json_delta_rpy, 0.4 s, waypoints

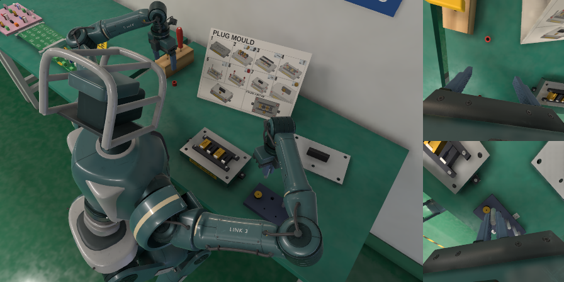R 409 -213 137, 0 -1 -100, 97 -22 0, 11. L 382 394 188, 3 0 -100, 22 -98 1, 90. Base. Camera -48 -517 944, 37 49 -79, 82 -57 2

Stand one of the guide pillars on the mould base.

{"right": {"position": {"x": -11.4, "y": 143.5, "z": -2.1}, "rotation": {"roll": 0.2, "pitch": 0.2, "yaw": 6.6}, "grip": 0.00}, "left": {"position": {"x": 0.2, "y": 0.4, "z": -0.5}}}
